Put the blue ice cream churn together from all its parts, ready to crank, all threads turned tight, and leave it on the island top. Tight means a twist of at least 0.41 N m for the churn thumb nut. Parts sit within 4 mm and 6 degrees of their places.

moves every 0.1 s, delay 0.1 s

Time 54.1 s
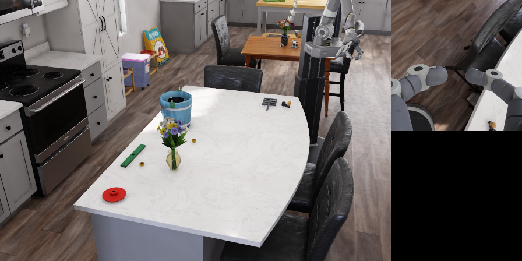C528 R754720909504579439410476464024t500475658i530624657m500522660r470625657e762612999

R456525505506507501500
R456525505505507501500
R456524505504508501500
R456525505504508501500
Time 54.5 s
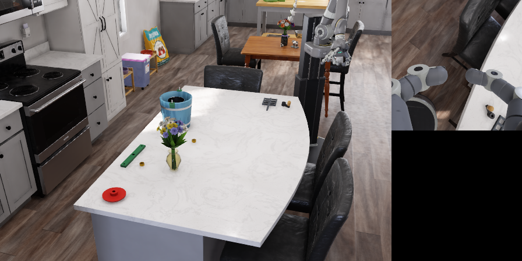C528 R734731911496584445407477472024t500475658i530624657m500522660r470625657e763615999

R456525505504508501500
R456525504503508501500
R456524504502508501500
R455524505501508501500e489512474
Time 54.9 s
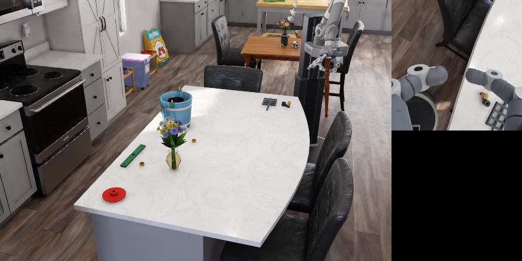C528 R715742913489586451404478483024t500475658i530624657m500522660r470625657e760620999

R455524506501508501500e486512475
R456524506501507501500e481513476
R456524505501507500500e478514477
R456525505502507499500
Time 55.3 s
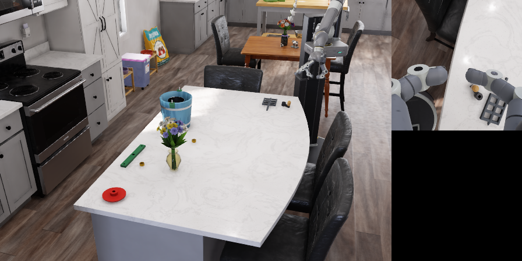C528 R695753915483587454403477493024t500475658i530624657m500522660r470625657e752626999

R456524505503507498500
R456524505503508497500
R455524505504508496500
R455524505506507496500
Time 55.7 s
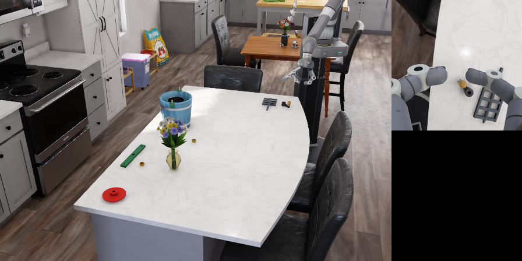C528 R675764917482590461402481503024t500475658i530624657m500522660r470625657e743636988

R455524504507506495500
R455524504508507494500
R455524504509507493500
R454524504509507493500
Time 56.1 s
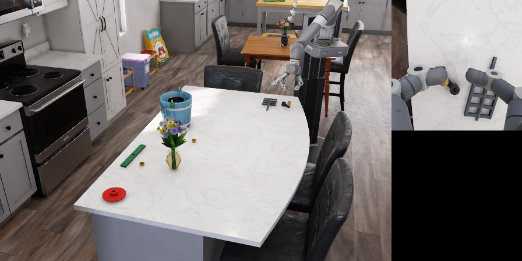C528 R655775919487596474401489512024t500475658i530624657m500522660r470625657e732653975

R455524504510507493500
R456523504510507494500
R459523503509507494500
R463525503508506495500
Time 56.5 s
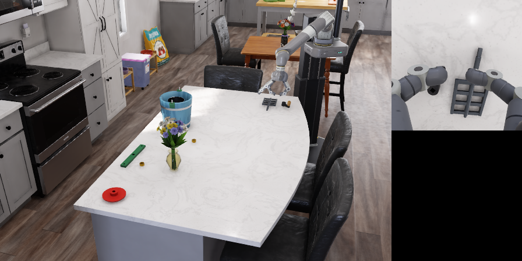C528 R636786920495599490402497521024t500475658i530624657m500522660r470625657e715676969

R468528502507505496500
R480527500504503498500
R492522500
R499512499500500501500
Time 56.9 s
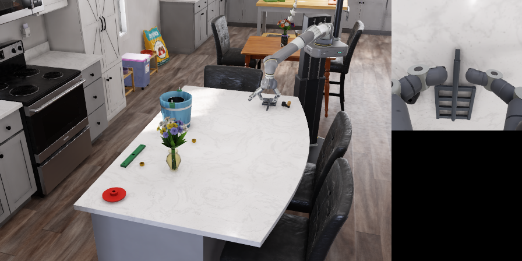C528 R624798922501600500404500528024t500475658i530624657m500522660r470625657e702693970

hold
hold
hold
hold
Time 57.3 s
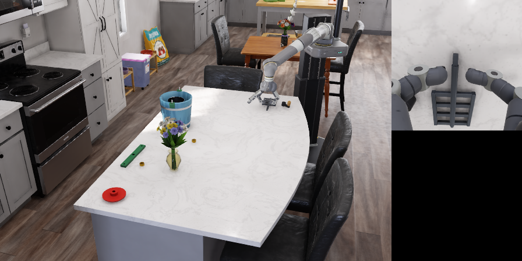C528 R624800921500600500404500528024t500475658i530624657m500522660r470625657e702694970

hold
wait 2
R501499500
hold
hold
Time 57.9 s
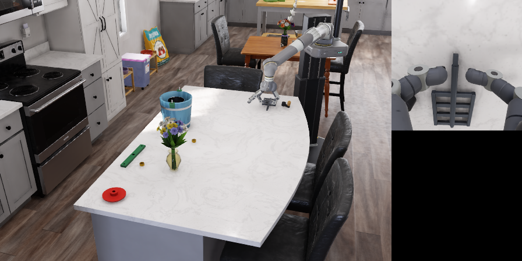C528 R625799921500600500404500528024t500475658i530624657m500522660r470625657e703694970

hold
R500510498
R500520496
R500524497
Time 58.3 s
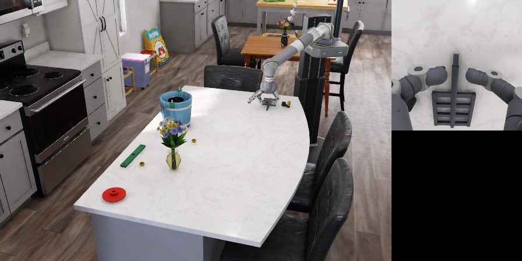C528 R625802921500600500404500527024t500475658i530624657m500522660r470625657e702698970

R500523499
R500518501
R500513501499500500500
R500507500
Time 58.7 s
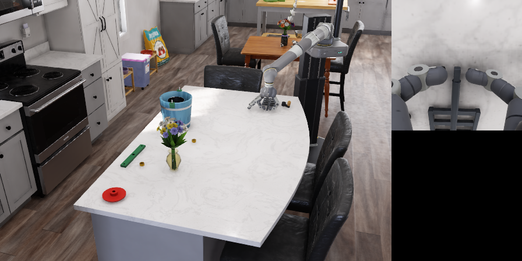C528 R625811920500600500404500527024t500475658i530624657m500522660r470625657e700703971

hold
hold
R500500500
R500499500t500505500m500496500
Rm500495500
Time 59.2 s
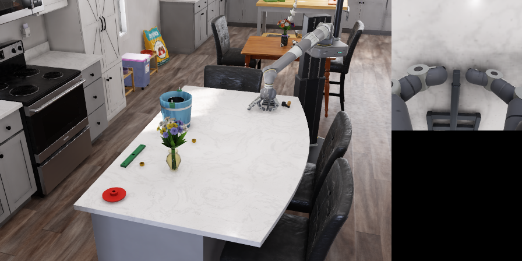C528 R625812920500600500404500527022t500476658i530624657m500522660r470625657e700703971

Rt500505500m500495500
Rt500504500m500495500
Rm500495500
Rt500503500m500495500
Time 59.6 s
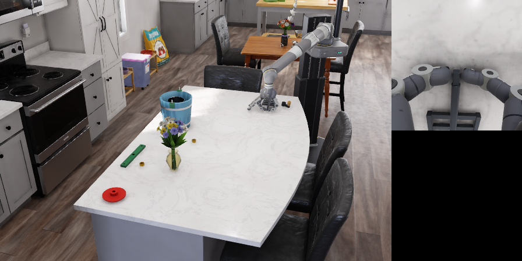C528 R625812920500600500404500527011t500481658i530624657m500515660r470625657e700703971

Rt500504500m500495500
Rt500504500m500495500
Rt500502498i500499501m500495497r500499501
Rt500509494i500497503m500483489r500496503
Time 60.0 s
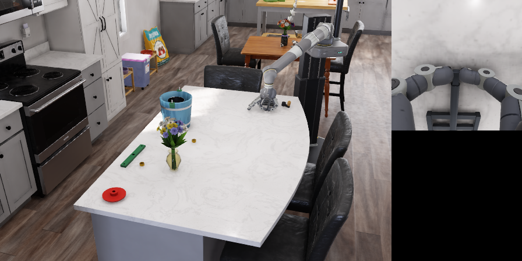C528 R625812920500600500404500527006t500483658i530624657m500512661r470625657e700703971

Rt500516489i500494505m500474480r500493506
Rt500517488i500492506m500472479r500493506
Rt500518489i500492506m500471480r500492506
Ri500492506r500492506
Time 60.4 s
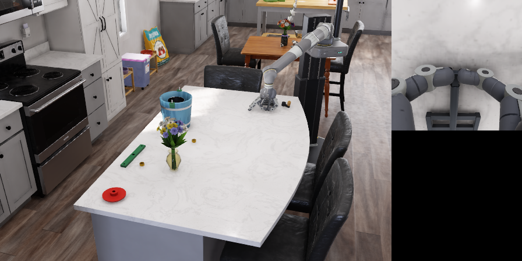C528 R624812920500600500404500527002t500485656i530617662m500510658r470618663e700703971

Ri500492505r500492506
R501501500500500499500i500492505m500472480r500492506
Ri500492505r500492505
Ri500492505r500492505
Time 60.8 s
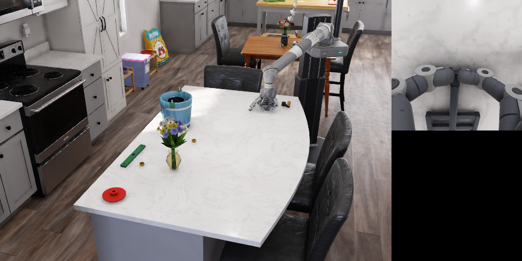C528 R624811920499600500404499527002t500485657i530612666m500510659r470614666e700703971

R502500500r500492505
R502491501i500492505r500492505
R500480503500502499500r500492505e506488498
R496471513502507503500i500494504r500492505e515478494
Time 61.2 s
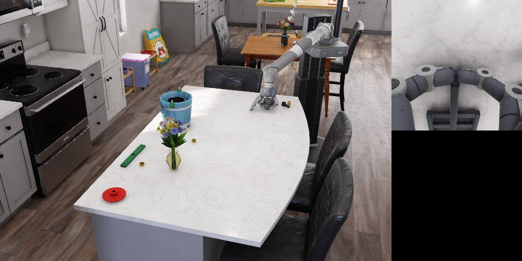C528 R624807921499600500404499529002t500485657i530605671m500510659r470606671e702700970

R494468522504511507500i500494504r500492504
R493467527505513510500i500493504
R492468530506514511500i500493504
R492468530505515511500r500496502
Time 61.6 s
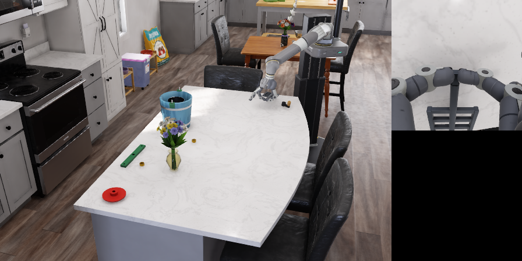C528 R621793932486599507412484545002t500485656i530597675m500510659r470598675e713688966

R492468530505515511500
R492468531504514512500
R491469530504514513500
R491469530504514513500
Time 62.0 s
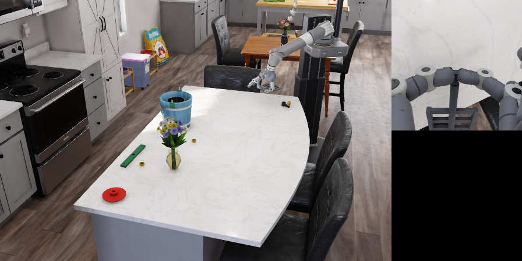C528 R617780946471594516429468562002t500485656i530595677m500510659r470595677e725681964

R491469529503513513500
R492469530502513513500e525502494
R492469530501513514500
R492469530501513514500
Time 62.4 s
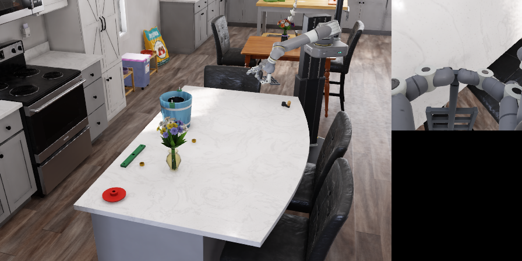C528 R612766959457587525451454574002t500485656i530595677m500510659r470595677e735680962

R492470530501513514500
R491470530500512514500
R491470530500511515500
R492470530499511515500
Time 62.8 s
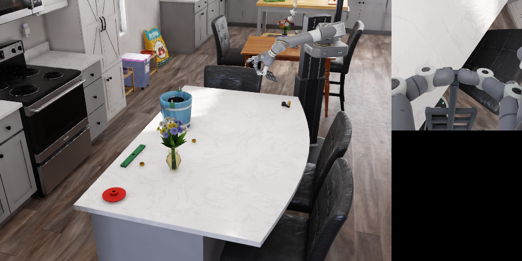C528 R608752972444576532476448582002t500485656i530595677m500510659r470595677e743683960

R492470530499511515500
R491470530498511516500
R491471530498510516500
R492470530497509516500
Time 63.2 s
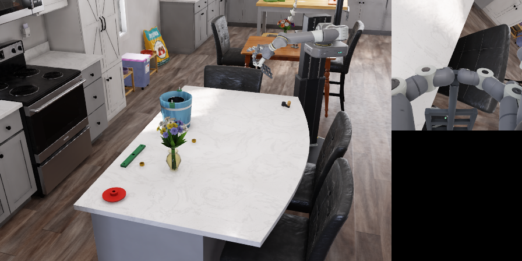C528 R603739986433563539502449586002t500485656i530595677m500510659r470595677e748689959

R492470530497508516500
R491470530497508517500
R491470530497508517500
R491471530496507517500
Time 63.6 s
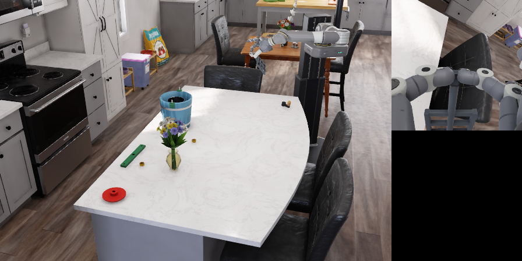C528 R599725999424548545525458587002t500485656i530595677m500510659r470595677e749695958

R492471531495507517500e496522498
R492470531495506517500
R491470530496505517500
R491471530495505518500
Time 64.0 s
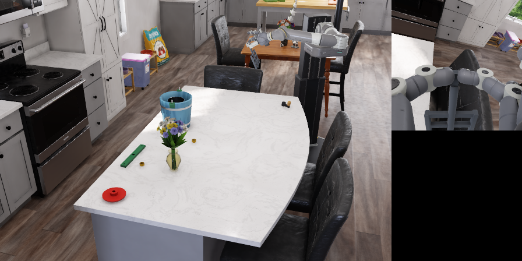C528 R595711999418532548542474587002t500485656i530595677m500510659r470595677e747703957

R491471531495504518500
R491470530495503518500
R491470530494503518500
R491472529495502517500
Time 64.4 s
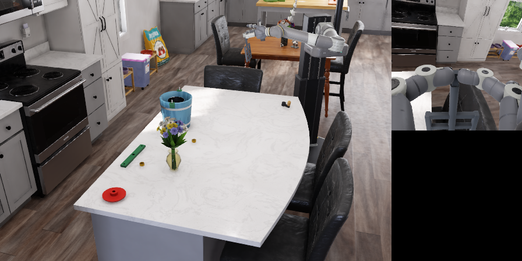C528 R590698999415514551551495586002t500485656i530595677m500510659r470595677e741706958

R492475527496501515500
R494480521496500512500
R497486515497500509500
R499493507499500505500
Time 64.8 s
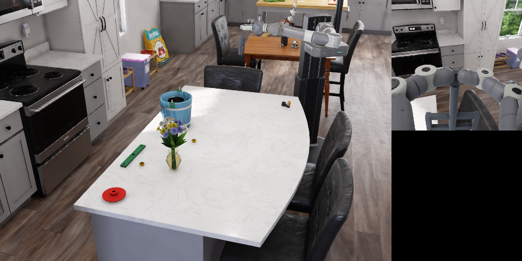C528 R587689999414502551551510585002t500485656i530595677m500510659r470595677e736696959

hold
hold
hold
Rm500471479
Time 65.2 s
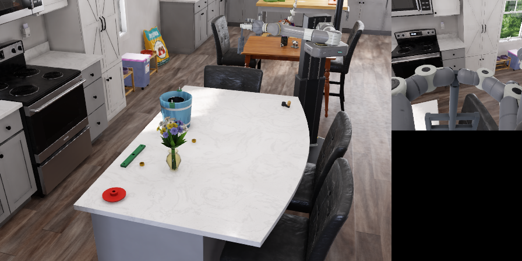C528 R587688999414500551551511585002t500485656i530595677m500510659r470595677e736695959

B497500502
B491500507
B485500513
B479500518
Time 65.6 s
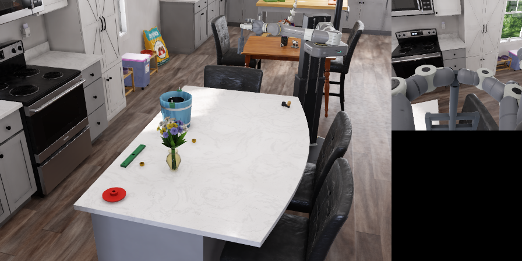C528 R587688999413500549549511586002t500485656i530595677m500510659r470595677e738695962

B473499522
B467499527
R500499500 B461499530
B456499534
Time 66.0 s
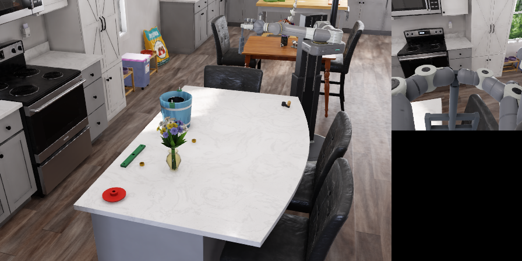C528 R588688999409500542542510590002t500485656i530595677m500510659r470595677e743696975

B452498540
B448498544
R501500500 B443498546
B439497548
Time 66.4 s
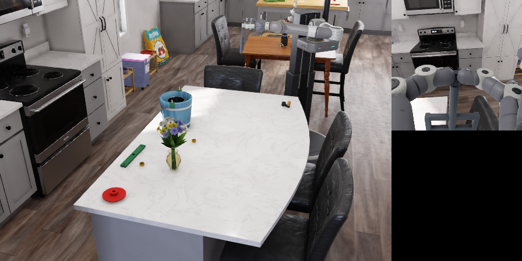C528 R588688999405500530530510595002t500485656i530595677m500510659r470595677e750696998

R499500501 B436497552
B433497553
B431496555
B430496558
